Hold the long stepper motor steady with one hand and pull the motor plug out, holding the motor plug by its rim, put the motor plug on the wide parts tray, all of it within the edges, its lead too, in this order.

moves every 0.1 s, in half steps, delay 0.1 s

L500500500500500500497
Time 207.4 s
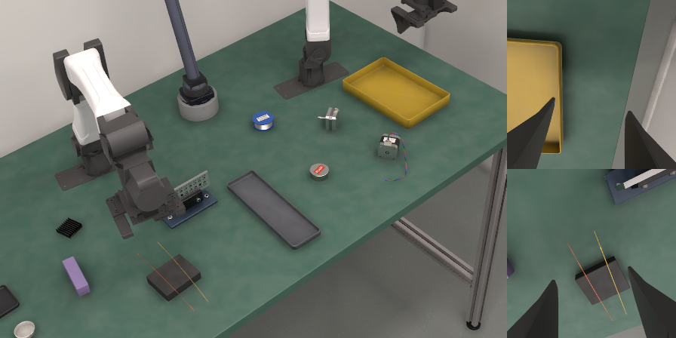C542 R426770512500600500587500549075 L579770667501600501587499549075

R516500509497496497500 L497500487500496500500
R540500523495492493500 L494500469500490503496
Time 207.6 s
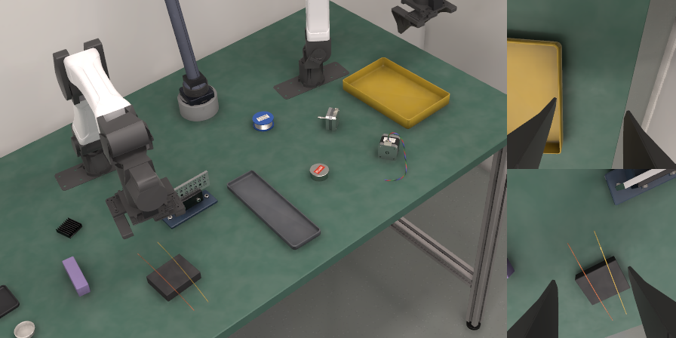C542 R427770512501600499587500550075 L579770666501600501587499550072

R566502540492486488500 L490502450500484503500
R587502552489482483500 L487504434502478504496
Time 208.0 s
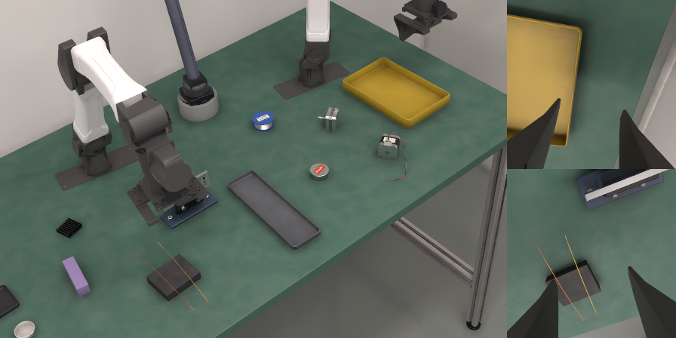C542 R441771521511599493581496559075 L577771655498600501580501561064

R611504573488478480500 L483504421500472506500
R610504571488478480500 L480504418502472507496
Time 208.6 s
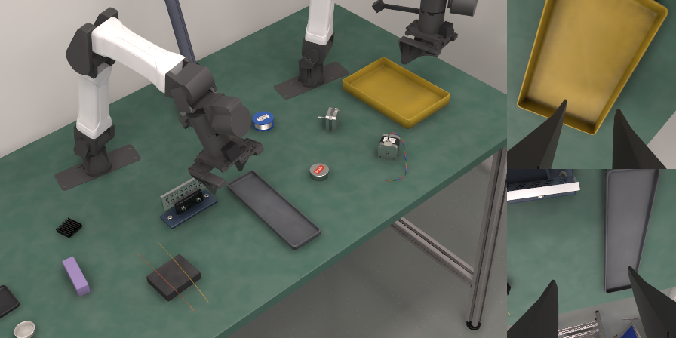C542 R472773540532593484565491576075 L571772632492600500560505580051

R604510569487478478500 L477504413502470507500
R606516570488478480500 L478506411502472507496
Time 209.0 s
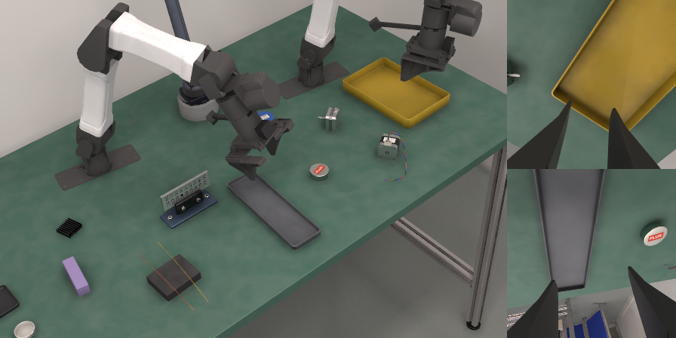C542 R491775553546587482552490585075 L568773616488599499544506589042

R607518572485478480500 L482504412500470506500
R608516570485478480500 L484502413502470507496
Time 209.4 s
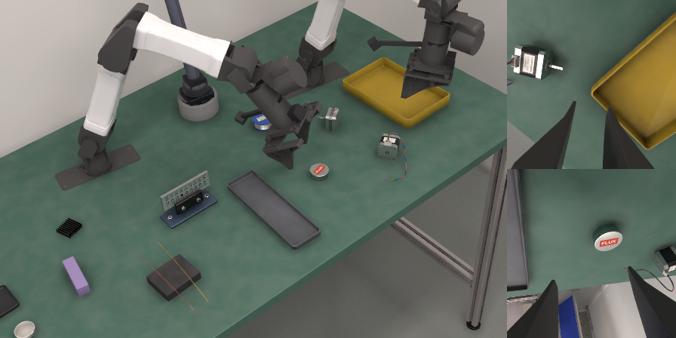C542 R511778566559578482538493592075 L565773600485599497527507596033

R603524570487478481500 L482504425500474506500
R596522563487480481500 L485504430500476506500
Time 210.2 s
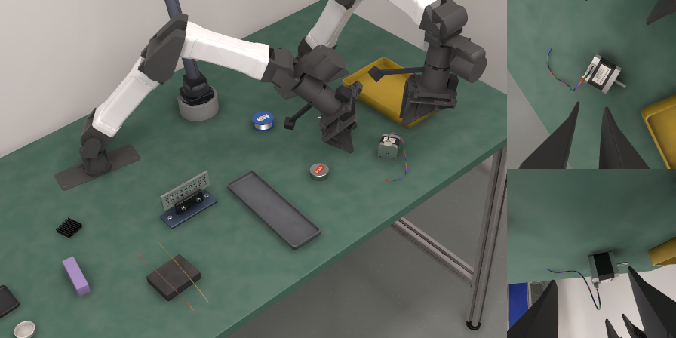C542 R540784584576564487517499599075 L561775579481598494503507600026

R507502504498498499500
hold
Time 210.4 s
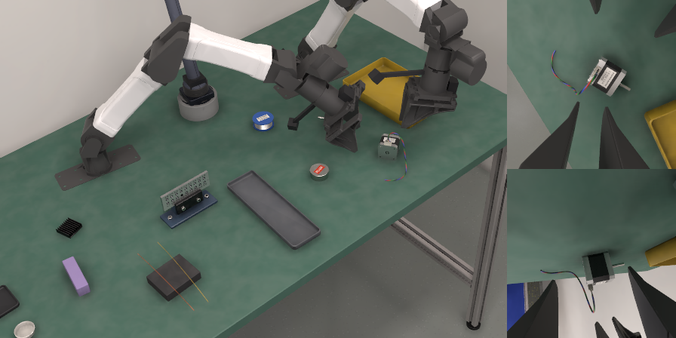C542 R541785585576563488516499599075 L561775578481598494503507600026

hold
R514500499497502495500
R534504500492506488497 L497502497
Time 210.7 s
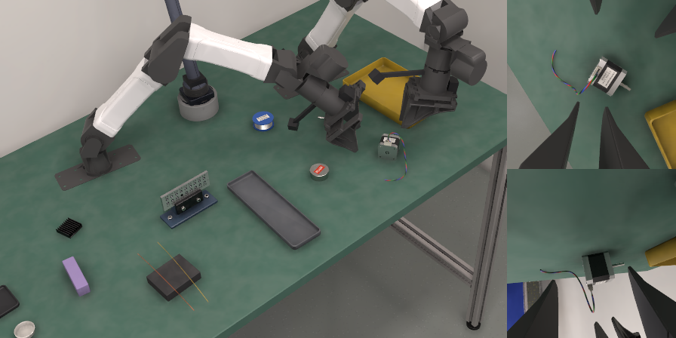C542 R541785585577563488516500599075 L561775578481598494503507600026

R548504499487510484500 L497502497500498503500
R551504501487512484492 L495500496
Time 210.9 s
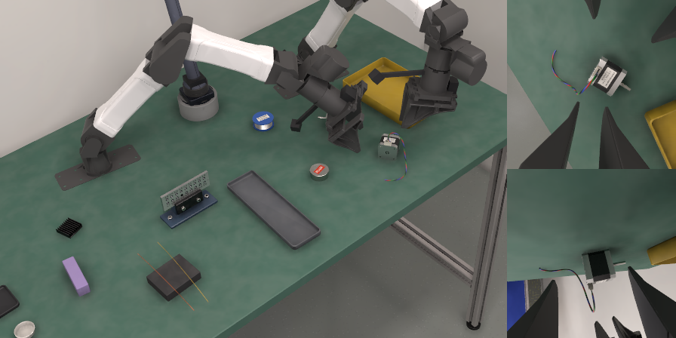C542 R543785585578561485518501598072 L561775578481598494503507600026

R548504499492512485500 L495500496500498503500
R541506495495512488496 L497502497
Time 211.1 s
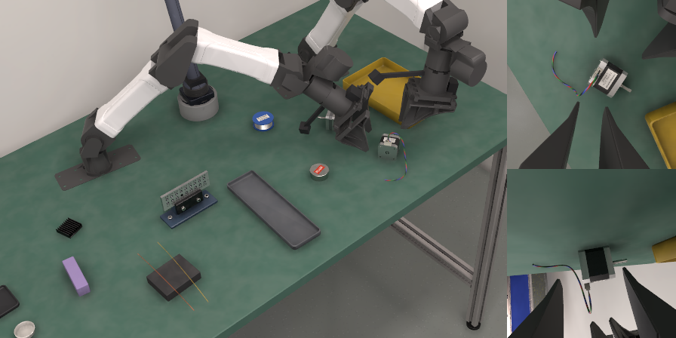C542 R549785585581555478523505597064 L560775578480598494502507600026

R534506494496510492500 L496504499500500503500
R526504493500508494491
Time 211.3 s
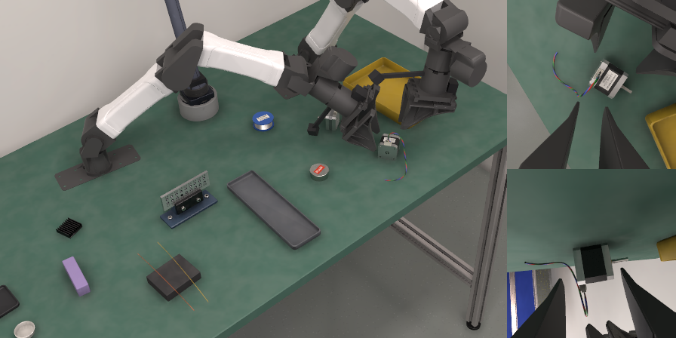C542 R552786584582552476526505597060 L560775578480598493501507600026

R517502496500506497500 L497502497500498503500
R508502499501504498460 L497502497
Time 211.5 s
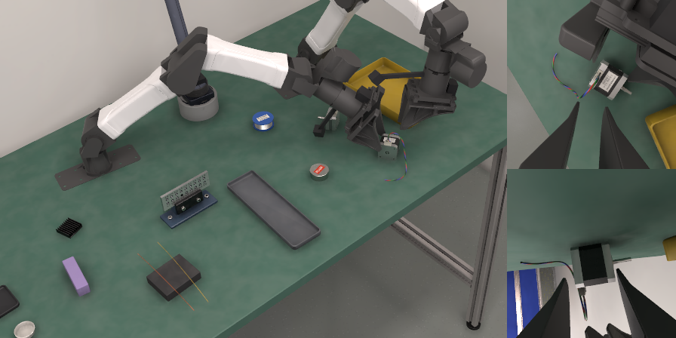C542 R554786584582550473528505596051 L560775578479598494501507600026

R501502498500502500460 L497504497500498503500
R500502500500500500490
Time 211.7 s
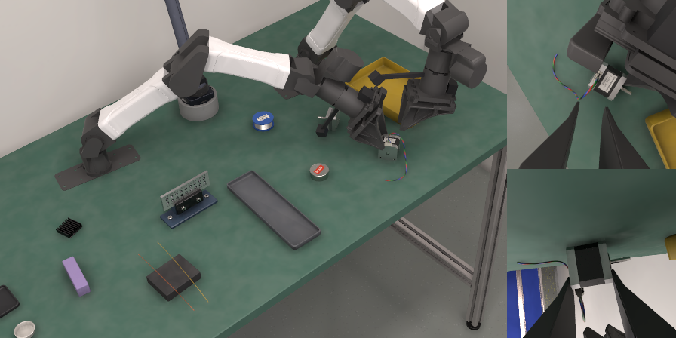C542 R555786583582550472530505595040 L560775577479597493501507600026

R500502497500500500490 L498502499502500504500
R500504500500500500490 L500502497
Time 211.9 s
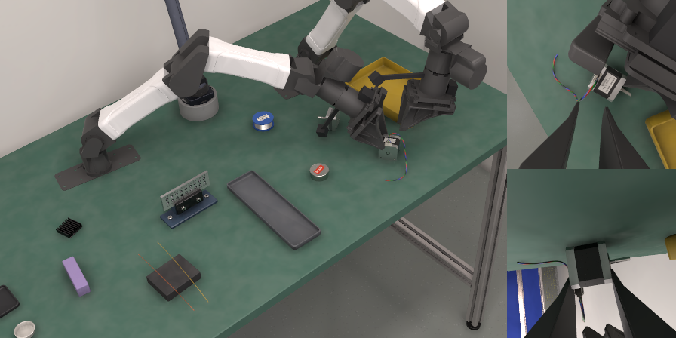C542 R556786583582550472529505595040 L560776577478597494500507600026

R500504500500496500500
R501502498500486500500 L500502500499498502500
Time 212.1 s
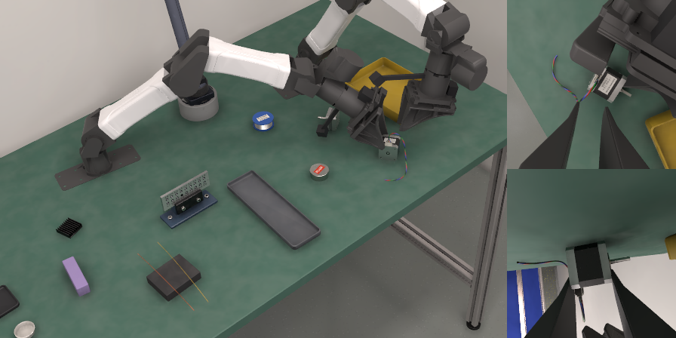C542 R556786583582550472529505595039 L560776577477597494500506600026

R500504500499474502500 L498504499500498503500
R498504499500468503500 L496504499500500503497
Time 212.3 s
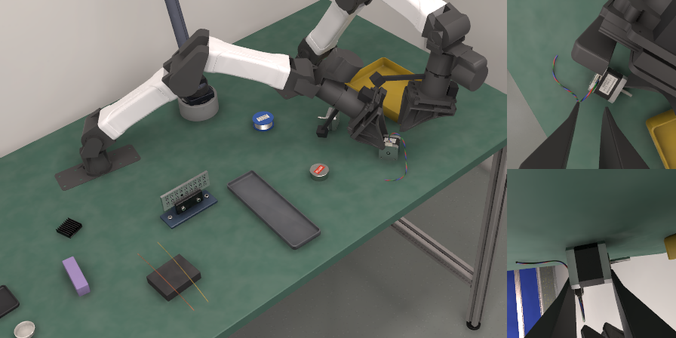C542 R556786583584549476525505597039 L560776577476597494500506600026

R497504497502466501500 L498502499
R497504497502468501500 L497504497500498503500
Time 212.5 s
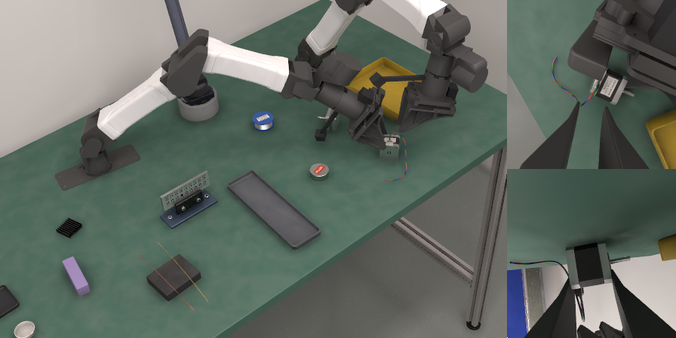C542 R556786583586550485514505599039 L559777577476597494500506600023

R497504497500470500500 L496506499500498506500
R498502496499474502500 L493510502499500507500
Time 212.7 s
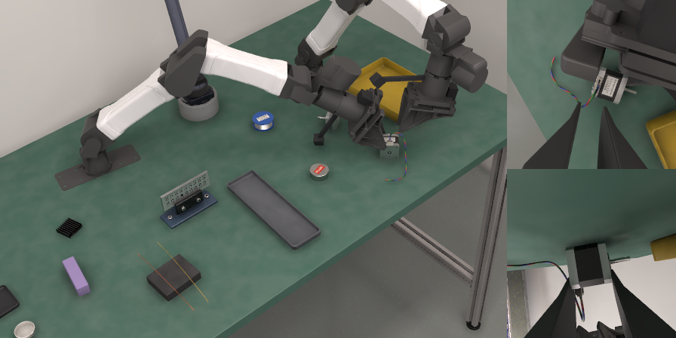C542 R556786583587549495504505600039 L559777577475597494499506600023

R498502496499482502500 L490516502499500510500
L489524501500500513497
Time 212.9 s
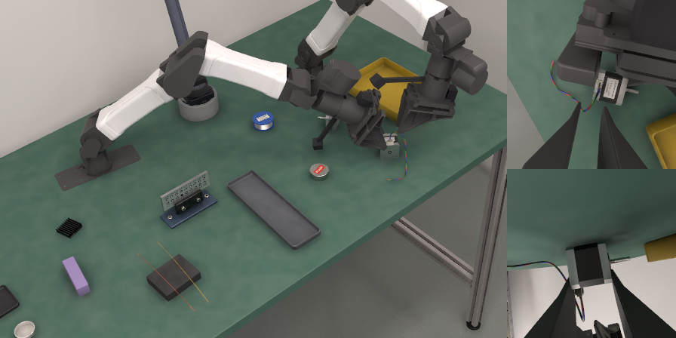C542 R556786583587549500497505600039 L559777577473596494499506600023

L487526500500500513500
L487524500500502513500
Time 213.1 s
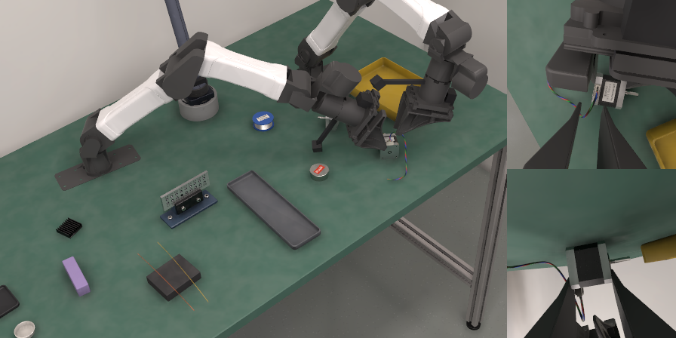C542 R555786583587550503493505600039 L558779577470595494499506600020

L489520501501502511500
L492516501499500510500
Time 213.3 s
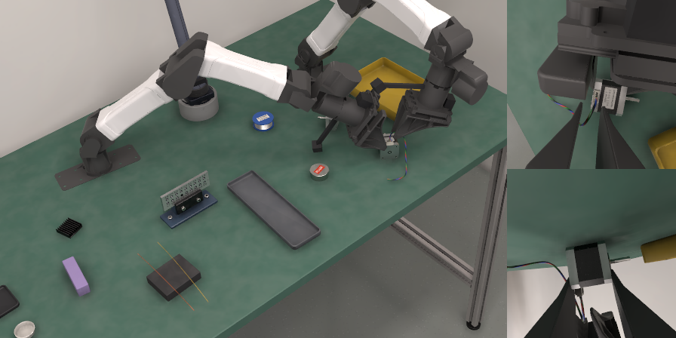C542 R555786583587550503493505600039 L556782577466594494499506600020

L493510499
hold
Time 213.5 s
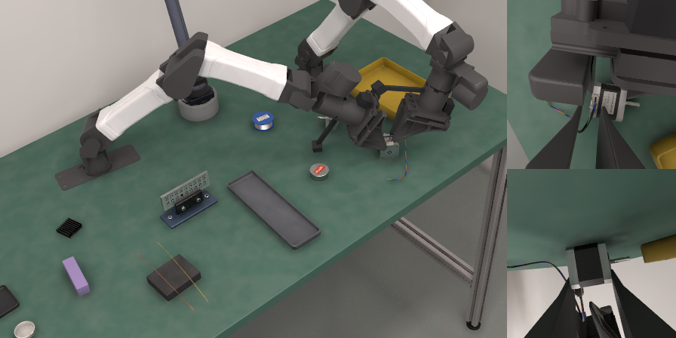C542 R555786583587550503493505600039 L556783578463593495499505600020

hold
hold
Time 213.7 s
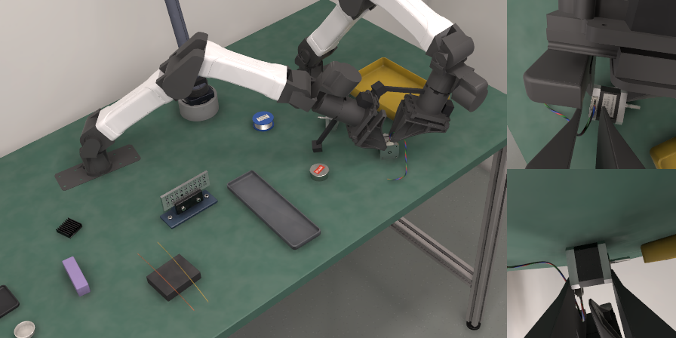C542 R555786583587550503493505600039 L555784577462592494499506600020

L497506500499498502497
L495510503
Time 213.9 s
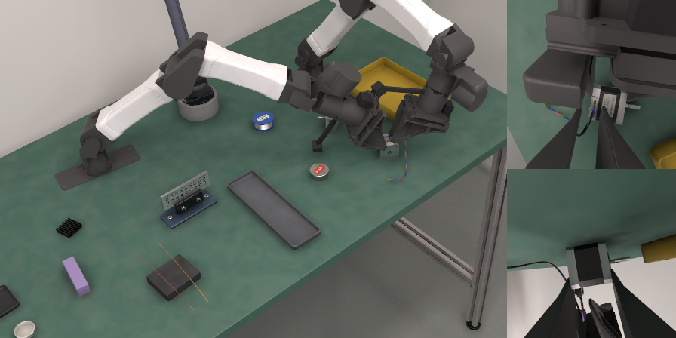C542 R555786583587550503493505600039 L555784578462592494498506600017

L493510502500496500500
L496508502500496500500
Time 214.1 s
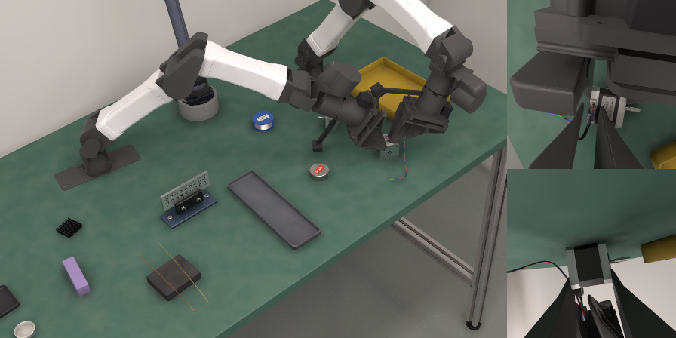C542 R555786583587550503493505600039 L554785578461592494498506600017

L499504502
hold
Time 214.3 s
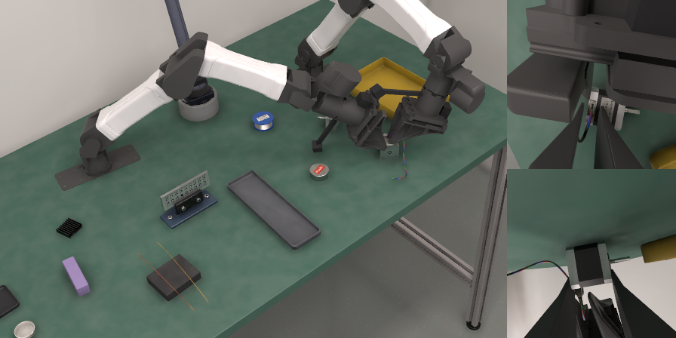C542 R555786583587550503493505600039 L554786578462592494497506600017

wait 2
L498498499
L498496499
hold
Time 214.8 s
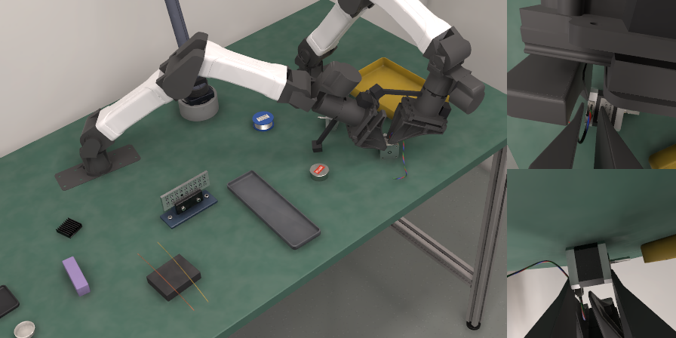C542 R555786583587550503493505600039 L554786578462592494497505600017

hold
L498498499499498502483
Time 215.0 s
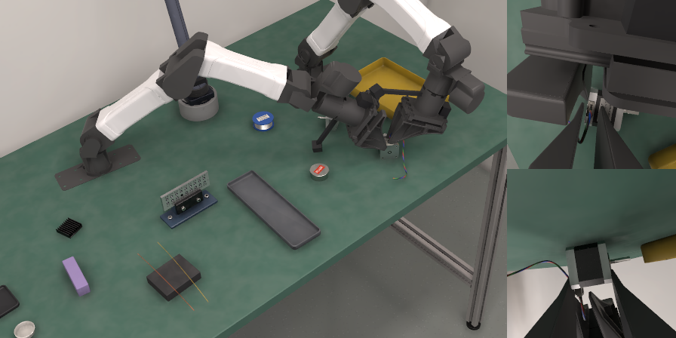C542 R555786583587550503493505600039 L554786578462592494497505600017

hold
L500498500500500500500
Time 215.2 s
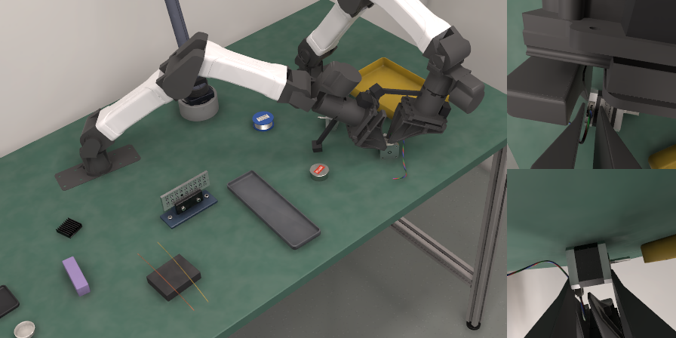C542 R555786583587550503493505600039 L554786578461592493496506600004

hold
L501498498
hold
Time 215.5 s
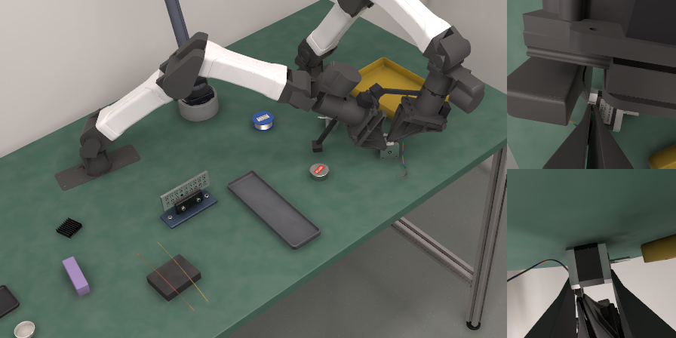C542 R555786583587550503493505600039 L554786578461592494496506600003

hold
R486524498501502511500 L501496498
R470546498500502521500 L501494498499498502500
R450570497501502533500 L501492496
R430592499501502545500 L500490494496498502500
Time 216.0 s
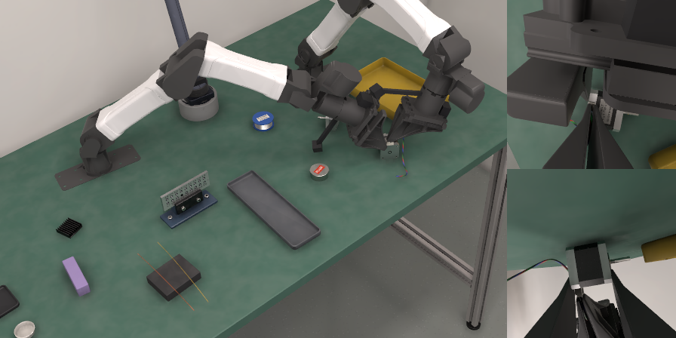C542 R555787583586551503493505600039 L554786578461592494496505600003

R416608500502504554500 L500484494
R405620498502504559500 L500484494
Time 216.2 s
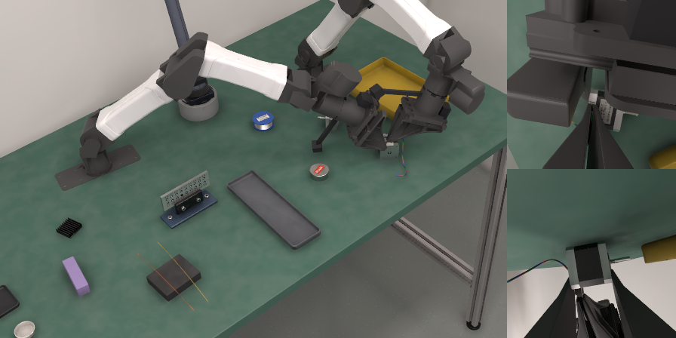C542 R555788583585552503493505600039 L554785578461592493496505600003

R395628498503504565500 L500482494
R386634496503506568500 L500478494
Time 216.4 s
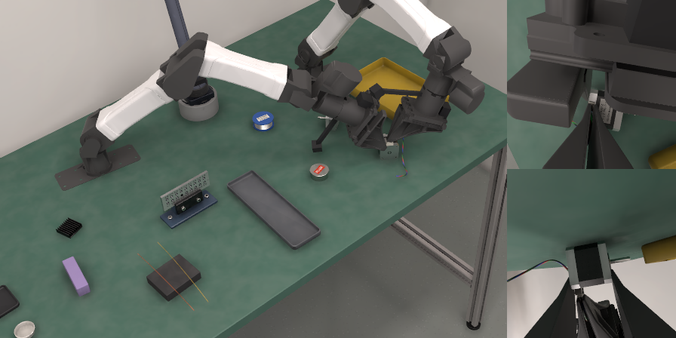C542 R554788583585553503493504600039 L554785578461592494496505600003

R383636496503506568500 L498476496
L497478495
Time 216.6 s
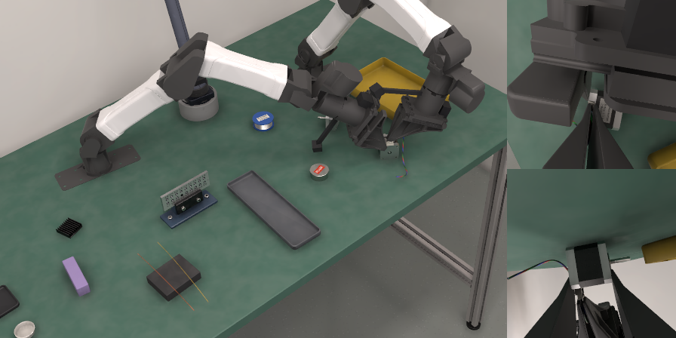C542 R554789583585553503493504600039 L554784578461592493496506600003

L497486495
L498488496
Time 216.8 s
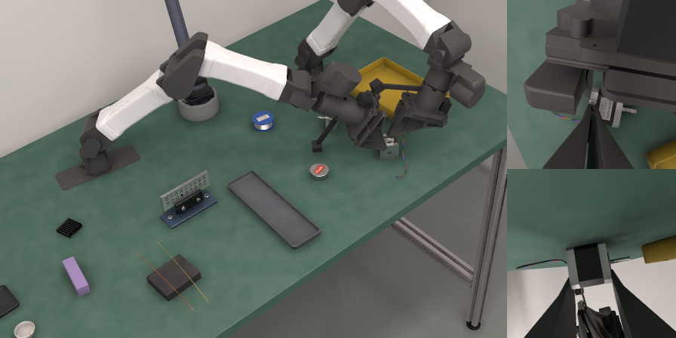C542 R554789583585553503493504600039 L554782578461592492496507600003

hold
hold
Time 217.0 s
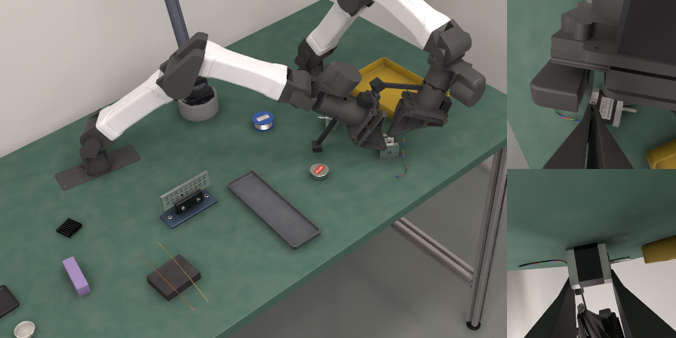C542 R554789583585553503493504600039 L554781577461592492496507600003

hold
R408608498502504557500 L505486497497498497500
R429584498502504544500 L514478499496498492500
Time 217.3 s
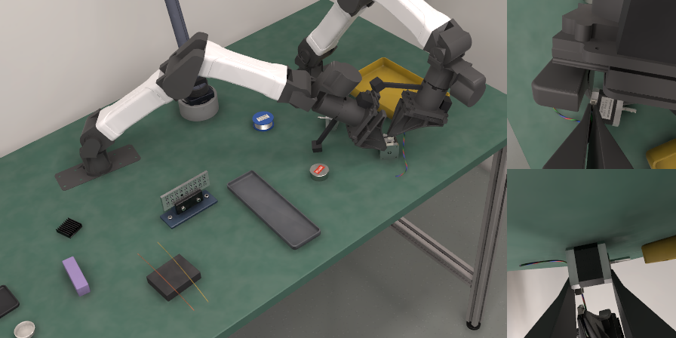C542 R554789583585553503493504600039 L554781577461592492496507600003

R449564499501504533500 L522470502494498485500
R469540500500502521500 L528464508493496481500
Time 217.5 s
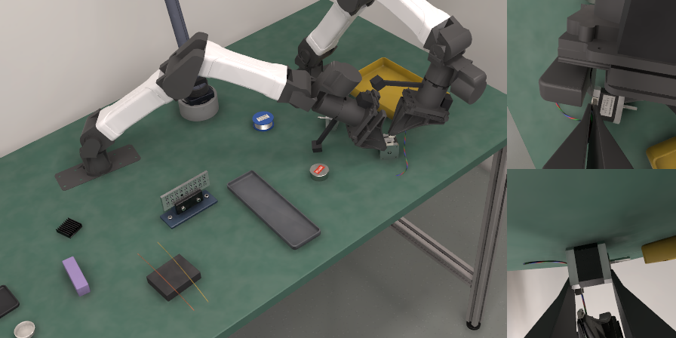C542 R554788583585552503493505600039 L555780577463592491495508600003

R486518501501502508500 L535456514491494477500
R498500499500502500500 L540452523488492474500
